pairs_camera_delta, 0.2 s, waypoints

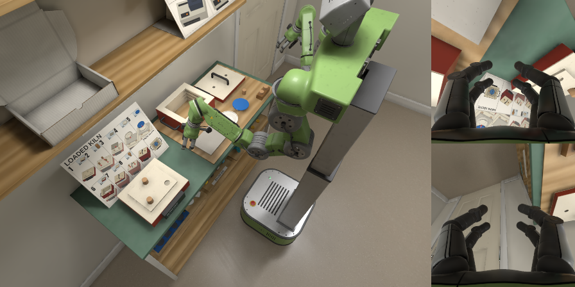R 411 -579 1487, -20 28 94, -81 50 -32, 51, tips 18 -34 147, 18 34 147, -18 34 147, -18 -34 147. L -139 -2 1215, -28 57 77, 0 80 -60, 37, tips 18 27 146, 18 -26 147, -18 -27 147, -18 26 146. Base. Camera 1116, -3 -57 -82

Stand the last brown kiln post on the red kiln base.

R: position x=+0 y=+0 z=+0 rotation rx=+0.0 ry=-0.1 rz=+0.0 grip=+1 thumb thumb_x=+0 thumb_y=+0 thumb_z=+0 index index_x=+0 index_y=+0 index_z=+0 middle middle_x=+0 middle_y=+0 middle_z=+0 ring ring_x=+0 ring_y=+0 ring_z=+0 | L: position x=+30 y=-39 z=+32 rotation rx=+0.1 ry=+4.3 rz=+4.9 grip=+1 thumb thumb_x=+0 thumb_y=+0 thumb_z=+0 index index_x=+0 index_y=-1 index_z=+0 middle middle_x=+0 middle_y=+1 middle_z=+0 ring ring_x=+0 ring_y=+0 ring_z=+0 | base forward=+0 left=+0 turn_left=+0.0
